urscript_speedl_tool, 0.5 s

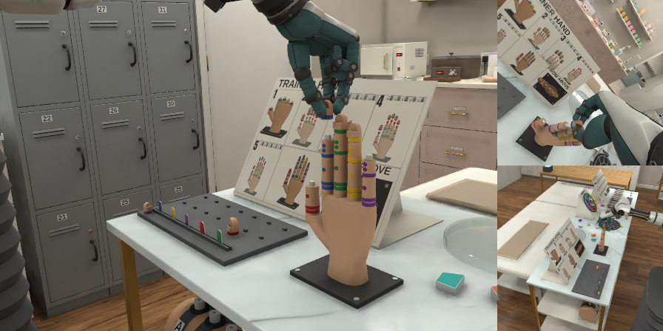R 102 79 638, 14 98 -11, 75 -3 66, 9, tips 14 34 124, 24 58 125, 7 58 126, -10 43 56, -22 42 51. Base. Camera 331, -1 24 97, 100 5 0

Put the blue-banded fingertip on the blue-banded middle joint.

speedl(in_tool([0.001, 0.001, 0.007, 0.00, 0.00, 0.00]), a=5)
rq_move(255)
set_thumb([0.000, 0.000, 0.000])
set_index([0.000, 0.000, 0.000])
set_middle([0.000, 0.000, 0.000])
set_ring([0.000, 0.000, 0.000])
set_little([0.000, 0.000, 0.000])
set_base([0.000, 0.000, 0.000])
